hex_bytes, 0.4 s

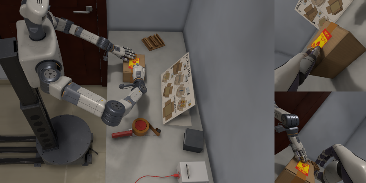R 78 1318 1096, -1 74 67, -1 -67 74, 16, tips 15 31 124, 24 62 126, 6 62 125, -10 40 66, -21 39 60. L -23 1450 1315, 6 96 27, -100 7 -1, 29, tips 55 -104 74, 27 -144 96, 4 -153 102, -17 -145 98, -40 -123 85. Base. Camera 1550, 6 81 58, 100 -7 0

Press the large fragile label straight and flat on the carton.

80080080080080080059B80071B8018018D98028008D880080080080080080080088A716785800800800E6780080080080080D8067FD7F67EC800800800800800800800800800
